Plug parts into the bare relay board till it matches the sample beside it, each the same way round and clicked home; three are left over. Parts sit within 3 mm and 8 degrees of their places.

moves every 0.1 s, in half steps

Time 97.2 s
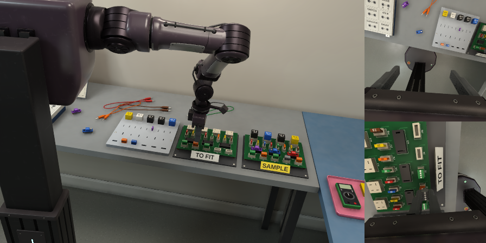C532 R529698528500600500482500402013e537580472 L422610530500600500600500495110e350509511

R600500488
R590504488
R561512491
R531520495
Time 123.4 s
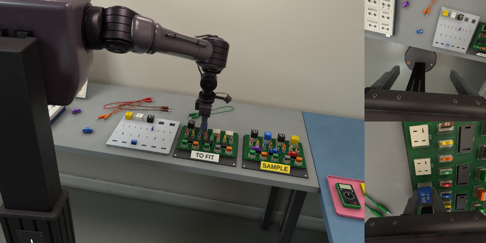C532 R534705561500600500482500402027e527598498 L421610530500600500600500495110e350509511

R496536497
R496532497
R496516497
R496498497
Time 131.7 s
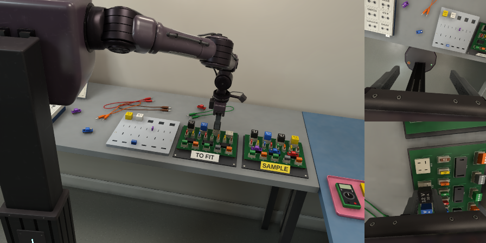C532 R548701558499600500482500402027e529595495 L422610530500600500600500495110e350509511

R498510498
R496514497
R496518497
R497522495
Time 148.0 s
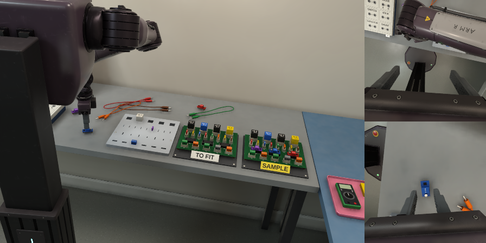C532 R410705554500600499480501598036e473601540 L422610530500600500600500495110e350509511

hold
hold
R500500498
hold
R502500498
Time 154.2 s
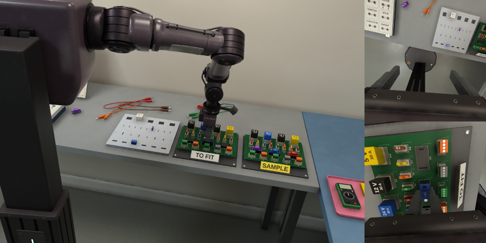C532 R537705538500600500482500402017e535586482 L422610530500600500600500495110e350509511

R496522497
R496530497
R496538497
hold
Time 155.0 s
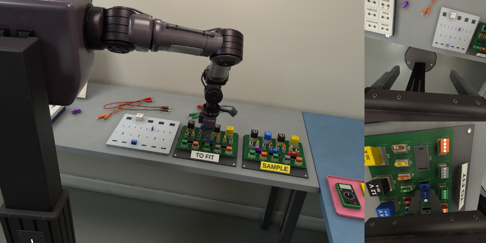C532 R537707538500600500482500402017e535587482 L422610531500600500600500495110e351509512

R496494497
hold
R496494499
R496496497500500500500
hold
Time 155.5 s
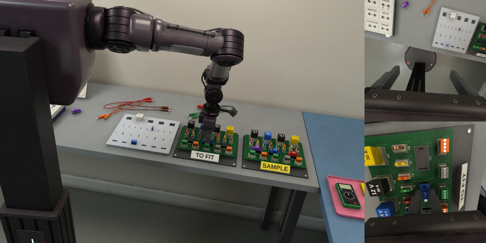C532 R537707538500600500482500402017e535587482 L422610531500600500600500495110e350509511

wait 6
R496498497500500500512
hold
hold
hold
hold
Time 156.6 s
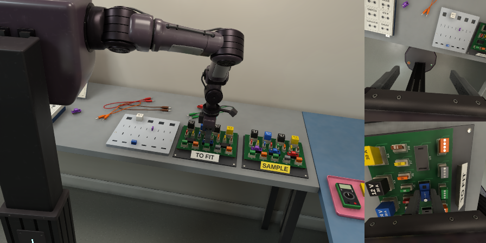C532 R537707538500600500482500402029e535587482 L422610530500600500600500495110e350509511

hold
hold
R500488500
R498476500
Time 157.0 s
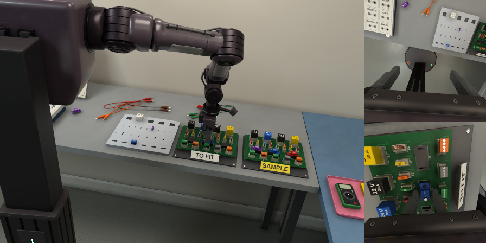C532 R537705538500600500482500402029e535586482 L422610530500600500600500495110e350509511

R498460500
R498448498
R498450498
R496460497
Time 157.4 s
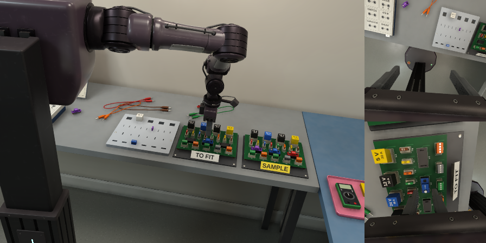C532 R537695538500600500482500402029e536582478 L422610530500600500600500495110e350509511

R498476498
R500490498
hold
hold
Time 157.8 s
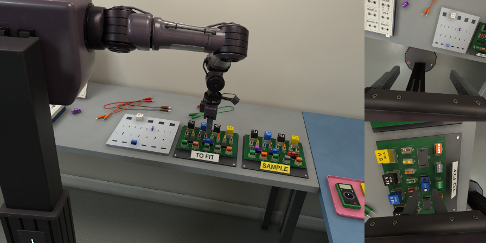C532 R537694538500600500482500402029e536581477 L422610531500600500600500495110e350509511

hold
hold
hold
R496498497
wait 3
B503501501
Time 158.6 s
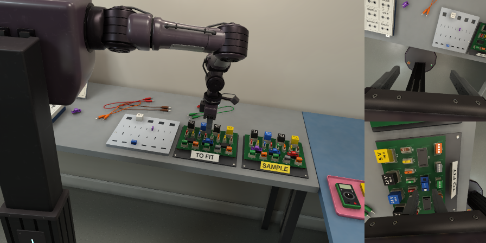C532 R537694538500600500482500402029e536581477 L422610530500600500600500495110e350509511

R496496497 B512504503
B523508505
B533512507
B541514509
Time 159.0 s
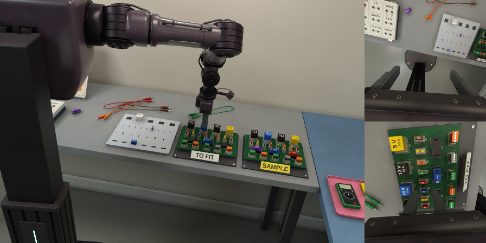C532 R532693550500600500484500401029e533581487 L417610541500600500600500497110e346509520

B545515509
R498500502 B544515509
B540515509
B534512508
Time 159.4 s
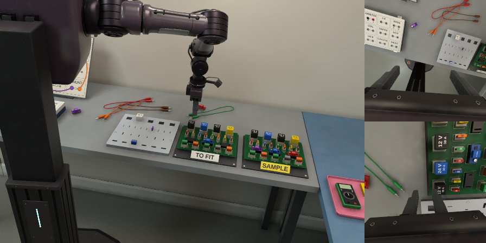C532 R523694575500600499487499401029e527581511 L409610562500600499600500499110e339509537

B525509505
B513505503
hold
hold
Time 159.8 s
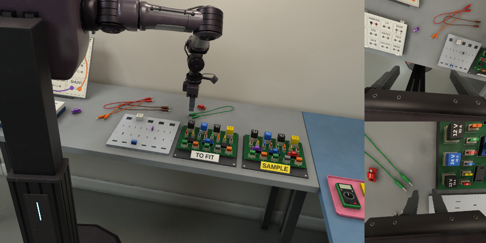C532 R521693580500600500488500401029e524581518 L406610567500600500600500500110e336509544

hold
hold
hold
hold
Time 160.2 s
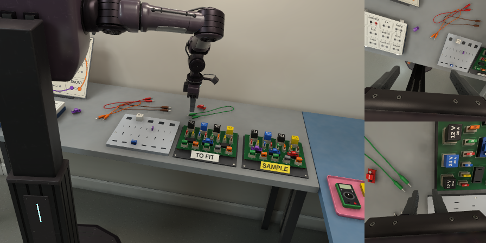C532 R521694580500600500488500401029e524581519 L407610566500600500600500500110e336509543

hold
hold
hold
hold
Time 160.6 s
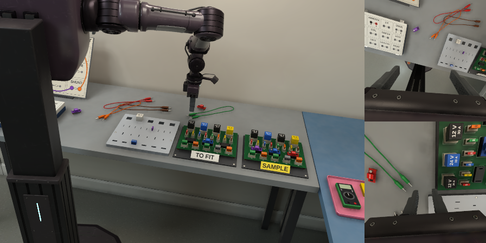C532 R521693580500600500488500401029e524581519 L407610566500600500600500500110e336509543

R504502513500482500507
R507504530500462500500
R510506536500446500500
R512506533500438500500
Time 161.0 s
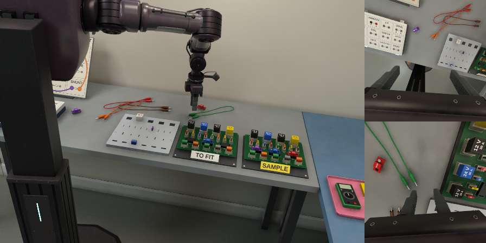C532 R523695586500600500519500402036e523584523 L406610567500600500600500500110e336509544

R511506528500436500500
R510504526502436498500
R510504526502434498500
R508504524500434500500
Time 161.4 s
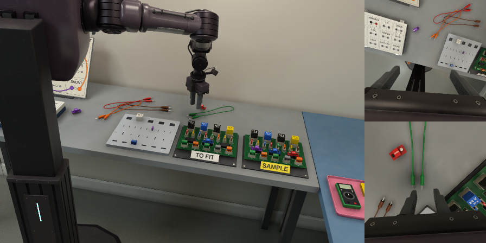C532 R526696592500600500563500422036e521586529 L407610566500600500600500500110e336509543

R508504524500434500500
R508504524500434500500
R508504524500434500500
R506504521500434498500
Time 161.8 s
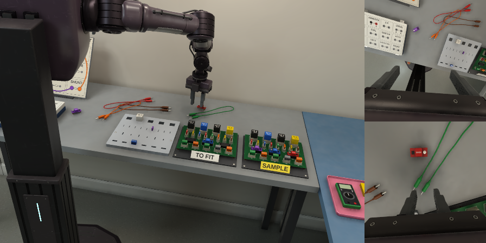C532 R528698598500600500593500462036e519588535 L406610567500600500600500500110e336509543

R508504522500436498500e484500532
R508504522500436500500
R508502524502434500500
R506504523500434500500
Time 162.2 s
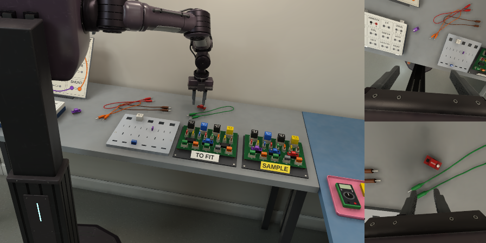C532 R530699603500600500599500511036e516589541 L406610566500600500600500500110e336509543

R508504524500434500500
R508504526500434500500
R510504524500434500500
R509504528502436500500
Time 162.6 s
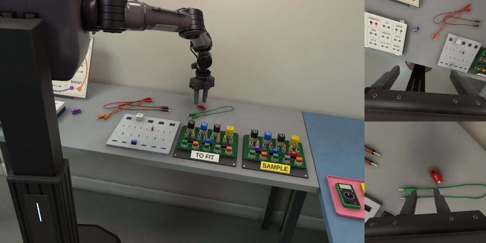C532 R532701610500600500582500557036e511590549 L406610566500600500600500500110e336509543

R511506530502436498500
R511510530500438498500
R509516528500452500500
R504518521500468500500
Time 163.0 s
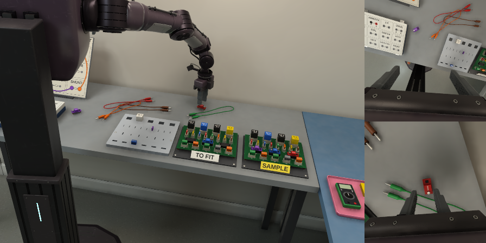C532 R535705617499600500553500585036e501595559 L406610566500600500600500500110e336509543

R501510508500484498500
hold
hold
hold
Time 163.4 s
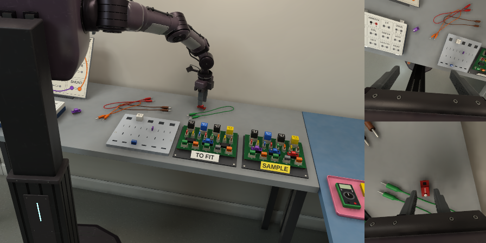C532 R535706618500600500549500587036e497598562 L406610566500600500600500500110e336509543

R497496495500500500500
hold
R494502497
R495514495
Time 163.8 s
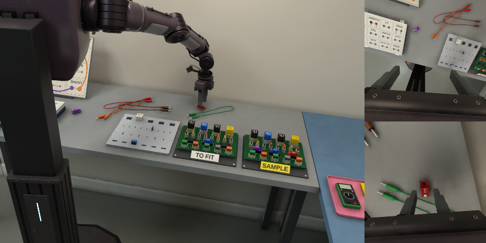C532 R535706618500600500549500587036e496599562 L406610567500600500600500500110e336509543

R495522493
R497520493
R495510495500500500464
hold
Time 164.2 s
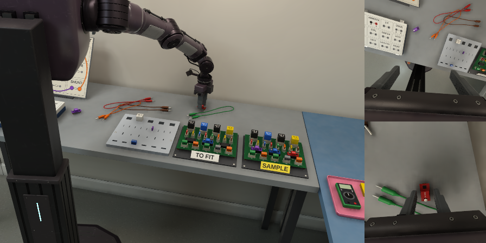C532 R535711618500600499549501587036e491605563 L406610566500600500600500500110e336509543

R497496495
hold
hold
hold
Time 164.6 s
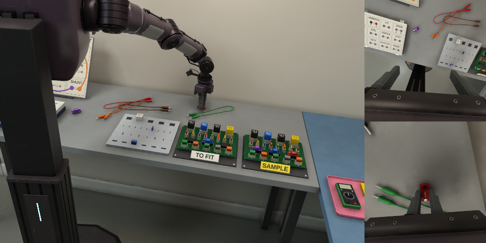C532 R535711618500600500549500587017e490605563 L406610566500600500600500500110e336509543

hold
hold
R495486493
R495470493
R499450486500506500500
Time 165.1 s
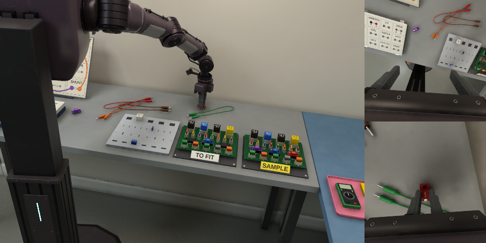C532 R535708618500600500549500587017e493602563 L406610567500600500600500500110e336509543

R501428472500512500500
R505428450500526500500
R509450426500546502500
R511476417500560502500
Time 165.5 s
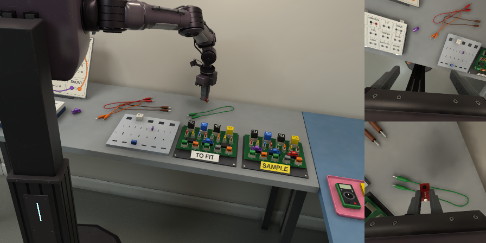C532 R537696609500600500566500575017e512588548 L407610566500600500600500500110e336509543

R512490421500566500500
R510498431500566500500
R509498437500566500500
R509498437500566500500
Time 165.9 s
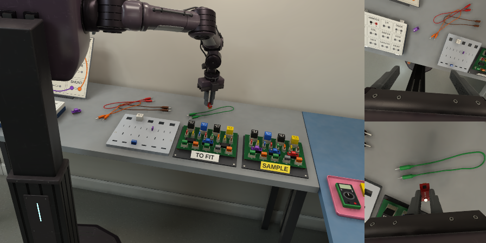C532 R541695593500600500594500534017e520585533 L406610566500600500600500500110e336509543

R511498437500566500500
R511498439500566500500
R511498441500568500500
R510498443500568500500
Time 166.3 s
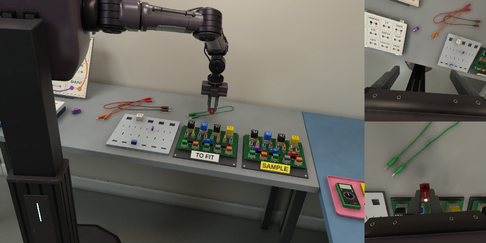C532 R544695580500600500599500484017e523582522 L407610566500600500600500500110e336509544

R510498443500566500500
R508498443500566500500
R508498443502566500500
R510498443502566500500
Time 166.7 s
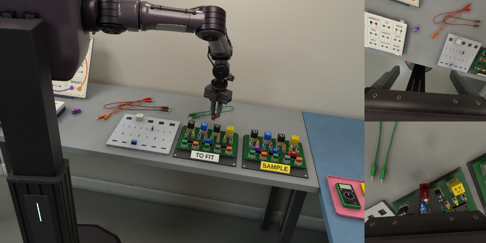C532 R547695568500600500578500438017e525578513 L406610566500600500600500500110e336509544

R511498439500566500500
R511498437500568500500
R511498437500568500500e498488465 Le506500499
R512498431500566500500
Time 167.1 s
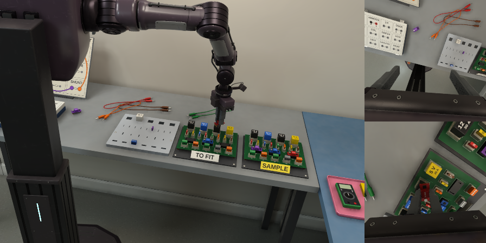C532 R550695555500600500538500407017e525574505 L406610566500600500600500500110e336509543

R515496428500566500500
R516504422500562500500
R514516421500556500500
R511526437500540500500
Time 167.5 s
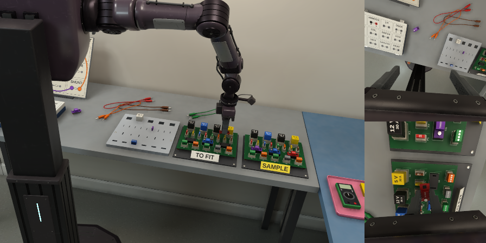C532 R554697539500600500492500400017e524571497 L406610566500600500600500500110e336509543

R506532467500520500500
R500526490
R498512498500502500500
hold
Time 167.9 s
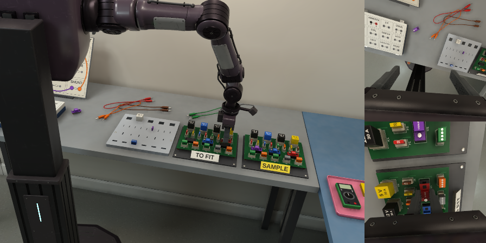C532 R555702534500600500482500402017e524572499 L407610567500600500600500500110e336509543

hold
hold
R496504499
R498510500
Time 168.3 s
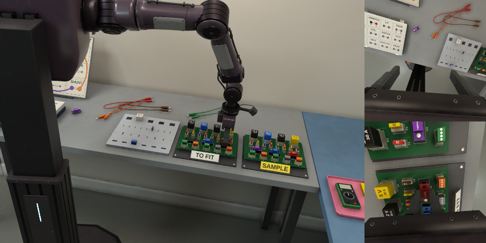C532 R555702534500600500482500402017e524572499 L406610566500600500600500500110e336509543

R498512502
R498510500
R496514497
R496520497
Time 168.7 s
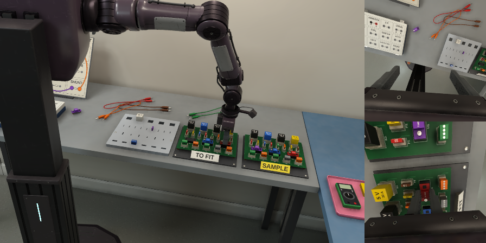C532 R555705535500600500482500402017e525574502 L406610566500600500600500500110e336509543

R496526497
R496530497
R498526498
R496522497
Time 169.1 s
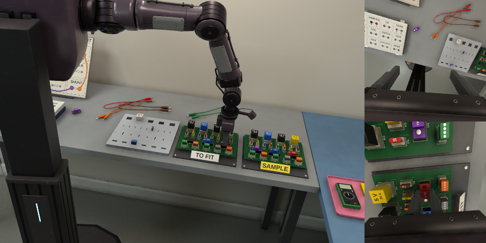C532 R555707535500600501482501402017e525575504 L406610566500600500600500500110e337509544

R496510497
R496498497
R496494497
hold
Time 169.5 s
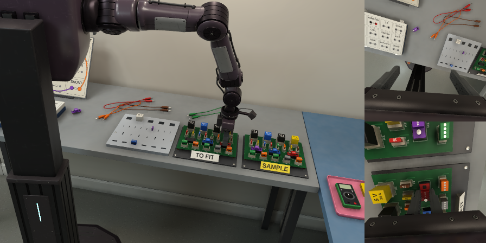C532 R555707535500600500482500402017e525574502 L407610567500600500600500500110e336509543

hold
hold
R496496497
hold
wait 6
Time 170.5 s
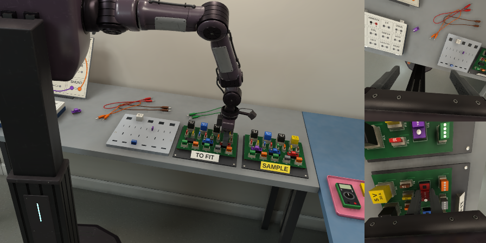C532 R555707535500600500482500402017e525574502 L407610566500600500600500500110e336509543

R498498498500500500512
hold
hold
hold
hold
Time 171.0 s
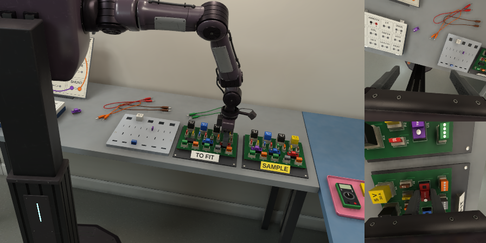C532 R555707535500600500482500402029e525574503 L406610566500600500600500500110e336509543

hold
hold
R494488501
R489472502500498500507
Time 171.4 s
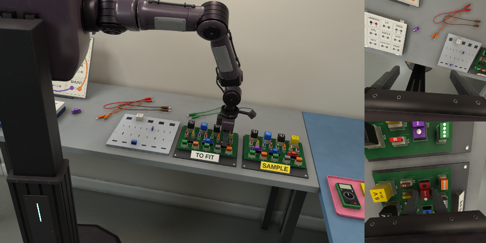C532 R554705535500600500482500402035e525574502 L407610566500600500600500500110e336509543

R468470508
R438480519500496500500
R413490529500494500500
R403496533500492500500
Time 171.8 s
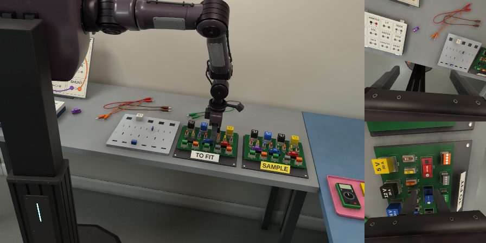C532 R540701540500600500486500401036e524571498 L406610566500600500600500500110e336509543

R398498534500490500500
R398498534500488500500
R398498534500488500500
R396500534500488500500
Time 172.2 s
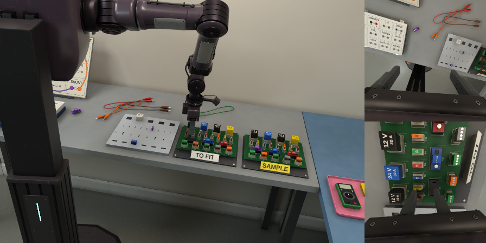C532 R518701547500600500495500400036e524572501 L406610566500600500600500500110e336509543

R396500534500486500500
R398498534500486500500
R398498534500486500500
R398500534500486500500
